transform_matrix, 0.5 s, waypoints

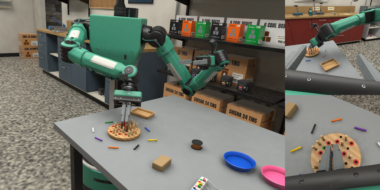R 728 234 57, 73 9 -68, 12 -99 0, 4. L 373 451 247, 57 -81 -9, -81 -56 -17, 110. Camera 1543 432 435, -94 -16 -31, -19 98 7
right matrix: 0.673 0.122 0.729 0.728 0.080 -0.992 0.093 0.234 0.735 -0.004 -0.678 0.057; gripper: 0.004
left matrix: -0.095 -0.813 0.575 0.373 -0.170 -0.556 -0.814 0.451 0.981 -0.175 -0.085 0.247; gripper: 0.110

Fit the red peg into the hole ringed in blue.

right matrix: 0.675 0.122 0.728 0.727 0.079 -0.993 0.093 0.234 0.734 -0.005 -0.680 0.047; gripper: 0.000
left matrix: -0.096 -0.813 0.575 0.373 -0.170 -0.556 -0.814 0.451 0.981 -0.176 -0.085 0.246
